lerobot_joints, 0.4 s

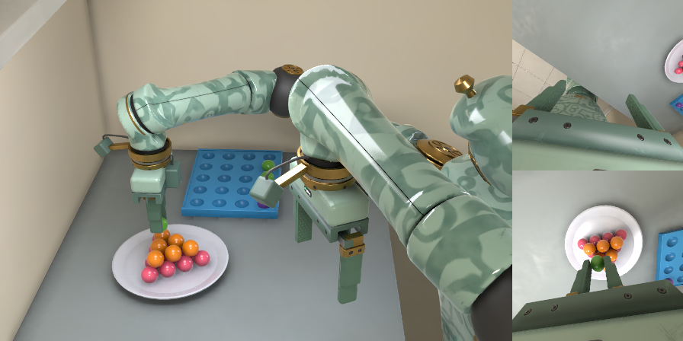R joints -48 110 77 93 141 -123 90, 531 -447 116, 0 -1 -100, -42 -91 1, 24. L joints 149 1 -86 83 -91 121 -135, 407 -66 282, 0 0 -100, 0 -100 0, 110. Torso joints 152. Base. Camera 704 502 813, -30 -79 -53, -93 36 -1
{"right_j1.pos": -47.9, "right_j2.pos": 109.9, "right_j3.pos": 77.3, "right_j4.pos": 92.5, "right_j5.pos": 140.9, "right_j6.pos": -123.4, "right_j7.pos": 90.0, "right_grip.pos": 22, "left_j1.pos": 149.1, "left_j2.pos": 0.5, "left_j3.pos": -86.0, "left_j4.pos": 83.0, "left_j5.pos": -91.4, "left_j6.pos": 121.2, "left_j7.pos": -134.7, "left_grip.pos": 100, "t1.pos": 151.8, "forward.pos": 0.0, "left.pos": 0.0, "turn_left.pos": 0.0}

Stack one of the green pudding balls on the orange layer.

{"right_j1.pos": -49.4, "right_j2.pos": 109.3, "right_j3.pos": 73.1, "right_j4.pos": 94.3, "right_j5.pos": 135.3, "right_j6.pos": -115.0, "right_j7.pos": 85.9, "right_grip.pos": 21, "left_j1.pos": 148.9, "left_j2.pos": 0.5, "left_j3.pos": -86.0, "left_j4.pos": 83.1, "left_j5.pos": -91.4, "left_j6.pos": 121.0, "left_j7.pos": -134.6, "left_grip.pos": 100, "t1.pos": 152.8, "forward.pos": 0.0, "left.pos": 0.0, "turn_left.pos": 0.0}
